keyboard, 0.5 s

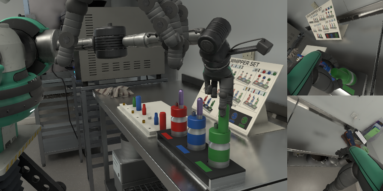R -28 28 286, -1 100 0, 99 1 -13, 96, tips 15 -12 123, 21 106 124, 4 106 125, -13 107 122, -28 104 102. L 205 221 693, 1 100 -1, -37 -1 -93, 32, tips 15 -23 124, 24 -70 125, 6 -70 125, -10 -40 65, -22 -39 59. Base. Camera 426, -1 25 97, 100 3 0

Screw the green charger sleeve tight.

L> j1 x8 thumb 0 -4 0 index 0 4 0 middle 0 4 0
